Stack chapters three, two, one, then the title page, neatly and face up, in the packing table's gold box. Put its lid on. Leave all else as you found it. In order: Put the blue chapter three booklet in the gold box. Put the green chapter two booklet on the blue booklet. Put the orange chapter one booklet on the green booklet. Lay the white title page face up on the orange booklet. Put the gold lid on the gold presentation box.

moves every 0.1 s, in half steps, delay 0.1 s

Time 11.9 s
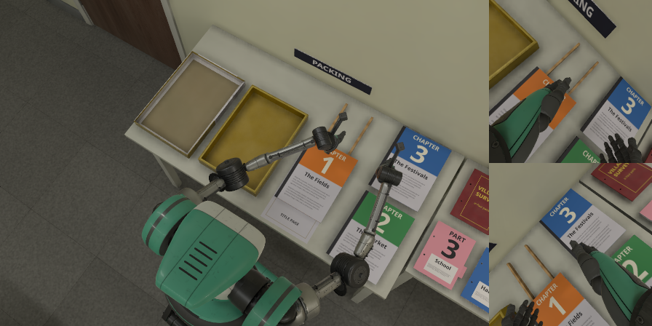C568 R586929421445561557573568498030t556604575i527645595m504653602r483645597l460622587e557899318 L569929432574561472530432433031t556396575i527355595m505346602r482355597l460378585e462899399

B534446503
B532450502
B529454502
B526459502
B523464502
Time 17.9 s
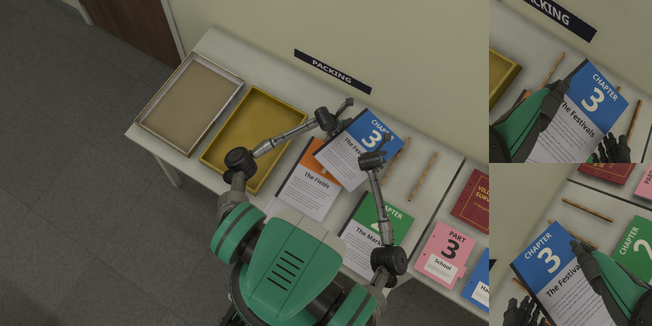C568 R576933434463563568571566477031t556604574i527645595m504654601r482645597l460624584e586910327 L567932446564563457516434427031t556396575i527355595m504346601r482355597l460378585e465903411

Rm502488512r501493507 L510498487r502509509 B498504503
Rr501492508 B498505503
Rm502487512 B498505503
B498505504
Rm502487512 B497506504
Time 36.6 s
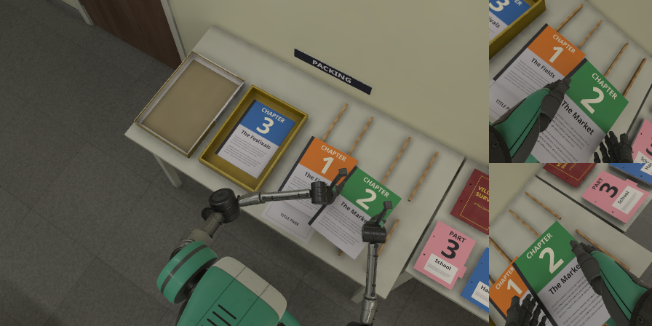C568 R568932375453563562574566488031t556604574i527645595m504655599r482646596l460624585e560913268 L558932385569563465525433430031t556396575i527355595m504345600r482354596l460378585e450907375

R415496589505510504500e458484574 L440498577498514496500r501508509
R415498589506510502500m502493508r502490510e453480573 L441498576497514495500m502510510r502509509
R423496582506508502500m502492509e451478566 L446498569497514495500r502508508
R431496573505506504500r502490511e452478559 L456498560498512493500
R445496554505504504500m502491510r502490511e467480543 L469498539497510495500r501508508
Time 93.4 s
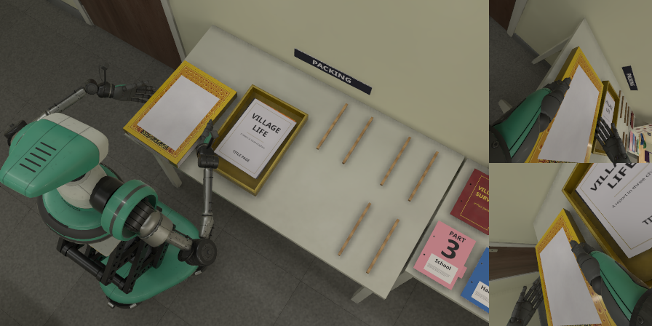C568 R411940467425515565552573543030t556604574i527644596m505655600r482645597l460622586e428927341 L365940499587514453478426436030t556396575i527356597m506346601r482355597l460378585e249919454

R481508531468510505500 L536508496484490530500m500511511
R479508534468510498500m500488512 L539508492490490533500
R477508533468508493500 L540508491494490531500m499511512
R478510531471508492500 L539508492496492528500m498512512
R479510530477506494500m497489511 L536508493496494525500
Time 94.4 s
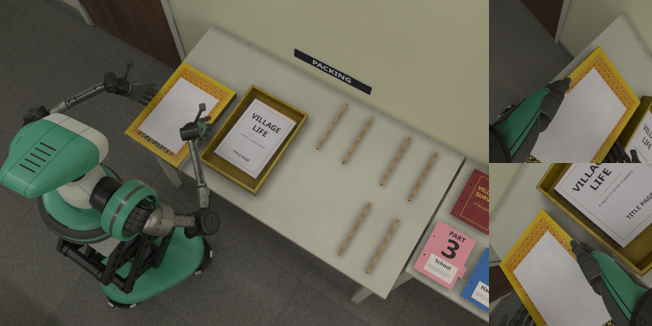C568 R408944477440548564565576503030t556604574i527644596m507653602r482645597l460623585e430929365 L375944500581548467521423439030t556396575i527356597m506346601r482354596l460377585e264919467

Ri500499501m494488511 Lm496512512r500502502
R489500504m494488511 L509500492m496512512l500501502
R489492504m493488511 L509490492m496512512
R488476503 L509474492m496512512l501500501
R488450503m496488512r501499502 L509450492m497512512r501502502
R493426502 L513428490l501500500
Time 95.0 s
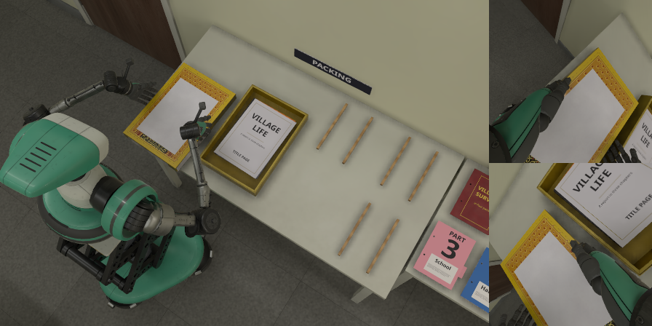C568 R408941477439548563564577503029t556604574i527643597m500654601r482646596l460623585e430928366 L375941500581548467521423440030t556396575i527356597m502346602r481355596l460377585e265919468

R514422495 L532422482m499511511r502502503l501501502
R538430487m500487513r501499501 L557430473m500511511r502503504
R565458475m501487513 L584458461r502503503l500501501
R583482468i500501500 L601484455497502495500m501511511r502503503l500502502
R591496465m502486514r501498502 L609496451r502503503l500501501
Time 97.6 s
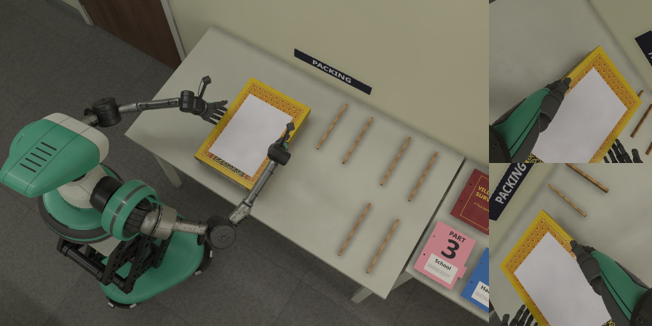C568 R487926445438548562564577505028t556604574i526641600m504653602r482645597l460623585e448908352 L454926468581549469523424440030t556396575i527356597m504346601r482355597l460377585e338903466

R497520498514498511500m503485514 L517500478507502498500e511482499
R492522504513496510500m503486513 L512508484504504498500e506490499
R485520513i500503496m503485514 L507512495r500503504e498496506
R481510521507496508500 L502508504r500502503e491498511
R479506524505498507500m503485514 L499508507r500503504e487498513
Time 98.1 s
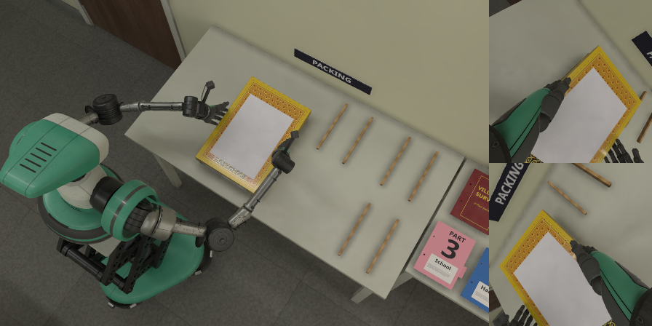C568 R488931444436541565561579511028t556604574i526641600m504653602r482645597l460623585e446911351 L455928467579554473526429434030t556396575i527356597m504347602r483355597l460377585e340898467

R479512524500498503500m503486514 L501516506492504491500r500505505e483500515
R480520522494496501500r498497504 L502530504486504489500m501513513e480504515
R481528521493496502500 L502542504483502489500e481512511
R484530518493496502500m503486513 L504542501483502489500r500505505e485518503
R486528512496496505500m504487513 L507536495487504490500
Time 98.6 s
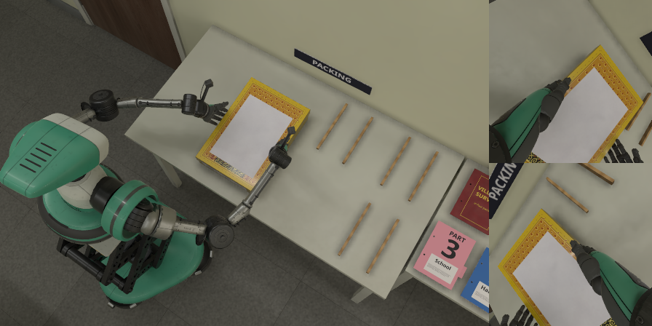C568 R487935448437546563563578506029t556604574i526641600m504654602r482645597l460623585e446912353 L453934471581551470524425438030t556396575i527356597m505347602r482356598l460378585e337898470

R488522509501496506500m504486513 L507524491492504491500r500505506
R488514506r499496504 L508512486
Lr501504505
R487500507r499497503
Rm503485513 Lr500504504
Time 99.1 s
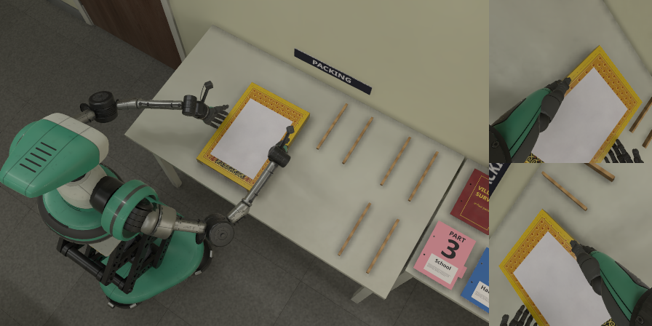C568 R487941448437549561564577503028t556604574i526641600m505654601r482645597l460623585e445912354 L453941471581549468523423441030t556396575i527356597m505346602r483355598l460378585e335900470

R489500507 L507498491
R499500502r499496504 L498498496m500513512r499504504
R509494495m503485514 L488494503m499513512
R525480484 L473480515
R528464481m502489510r500501500 L471462518r499500500
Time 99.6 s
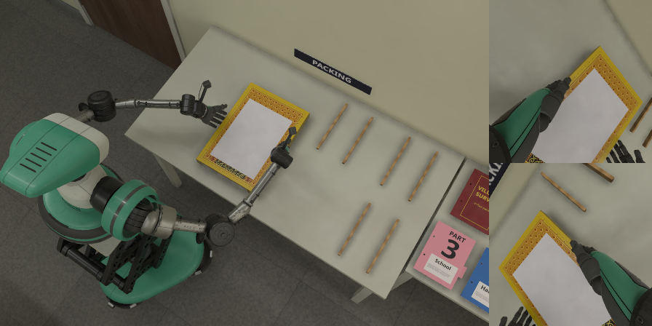C568 R490939446436547561562578504024t556604574i526641600m506645610r481642601l460623585e446911355 L450939473582547467522422442026t556396575i527356597m504354609r482359601l460378585e332901472

R501446498502500501500m501492507r501503497 L496446502500502497500m500509507r500497497
R470444519501500498500m498505496 L532444482502500501500m500496496r500497496e536466490
R450472535501500496500m497512489r501500499 L557470466503500502500m500491492e559460473
R445508538m498513488r500499500 L561508464503500502500m500490491r500499499e561462464
R459530529501500498500m499508492r500499500 L543530475503500502500m500493493e542474472
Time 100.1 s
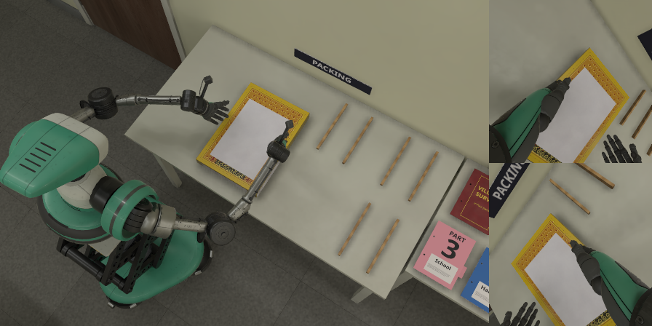C568 R483932451437548561564577505027t556604574i526641600m505650605r483641602l460623585e446911355 L458931468582548467522422441027t556396575i527356597m504352607r482356597l460378585e340894469

R480536515r500504495 L521536489m500495495e521484486
R491534505 L507534495e508496493
R495526503 L502524497e502498497
Rm498500500 L502522501r499500500
R500520503r498504494 L503520502
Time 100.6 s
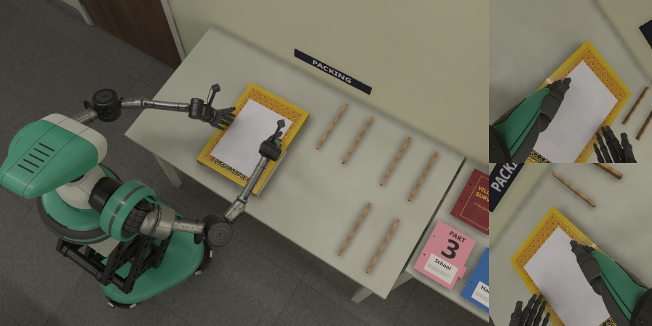C568 R480937453439549562566575505028t556604574i526641600m507654602r485641602l460623585e445913355 L460936466581549469522424439029t556396575i527356597m507348603r485356598l460378585e343891467

Rm495500500r497504494 Lr496499499
Rm495500500r496505493 Lm496498498r495499499
R502516501499498507500m494500500r496505492 L503516505m495498498
R503506502r496505491 L503508505m495498497r494499498
R504492501m493500500r495506491 L501494506m495497497r493499498e489490514
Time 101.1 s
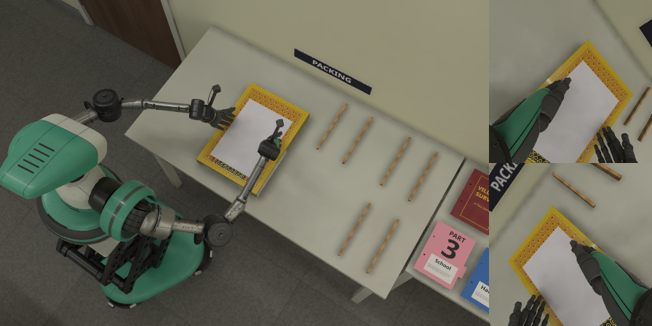C568 R480937453439551561566575505028t556604574i526641600m506653602r484642601l460623585e445913355 L460936466581550469523425438029t556396575i527356597m506348603r485356598l460378585e344890466

R504468495r495505491 L498468503m495497496e486472522
R500442487r497502496 L488442496e482468526
R493424464m501500500r501500501e513474470 L469424478m501499499r502500500e473474532
R487424442m503500500r502501501 L450424466m503498498r503500501e462484536
R484430429m503500500r502500502 L439430458r503500501
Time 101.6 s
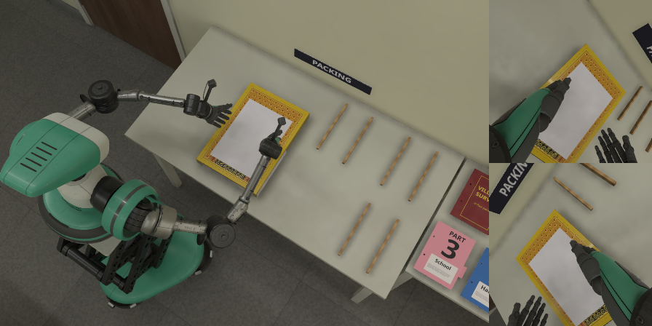C568 R479923447438549561564576505028t556604574i526641600m502653602r481647594l460623585e447908349 L455922463582549468522423440030t556396575i527356597m503345601r481355597l460378585e338884474

R484438426m502500500r502498503 L439436455500502500500
R485448432 L445446460
R488456445 L455456467
R490468461 L468468475
R494480475 L481482485
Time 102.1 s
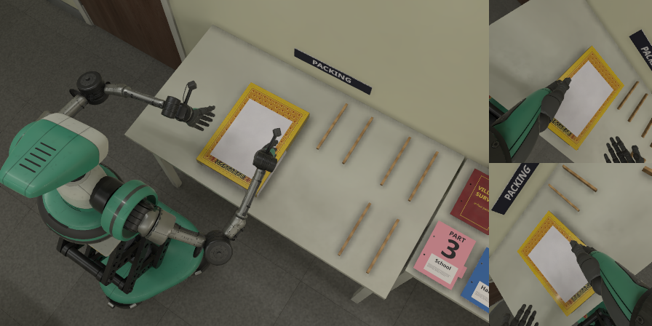C568 R476910432438549561564576505028t556604574i526641600m504653602r483645597l460623585e447905338 L443910454581548468522423440031t556396575i527356597m504345600r482355598l460378585e331881479

L492492494
hold
hold
hold
L498500499
hold
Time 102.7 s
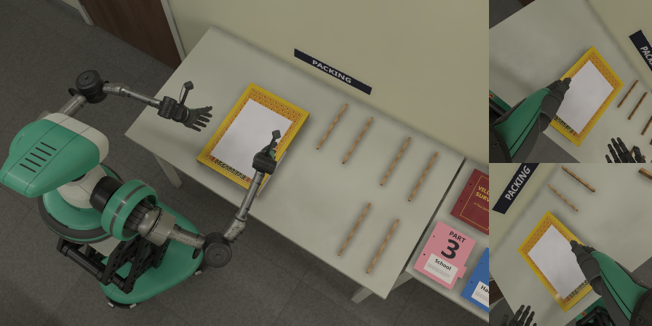C568 R475909430437548561564577505028t556604574i526641600m504653602r483645597l460623585e446904336 L441908453581548468522423440031t556396575i527356597m504345600r482355598l460378585e330880480

hold
hold
hold
hold
hold
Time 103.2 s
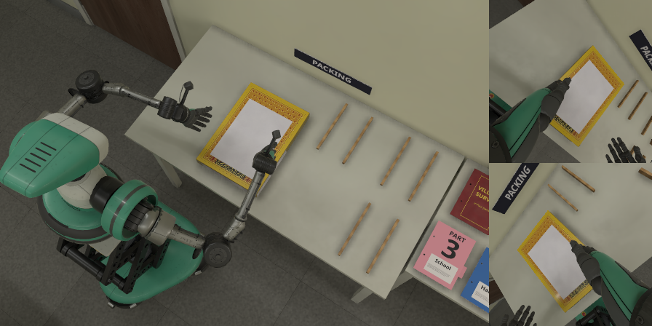C568 R475909430437548561564577505028t556604574i526641600m504653602r483645597l460623585e446904336 L441908453581548468522423440031t556396575i527356597m504345600r482355598l460378585e330880480

hold
hold
hold
hold
hold
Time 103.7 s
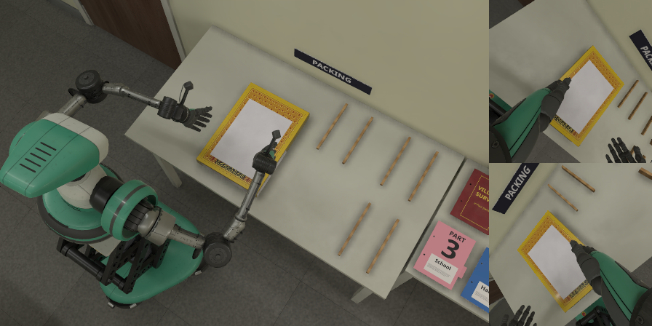C568 R475909430437548561564577505028t556604574i526641600m504653602r483645597l460623585e446904336 L441908453581548468522423440031t556396575i527356597m504345600r482355598l460378585e330880480

done
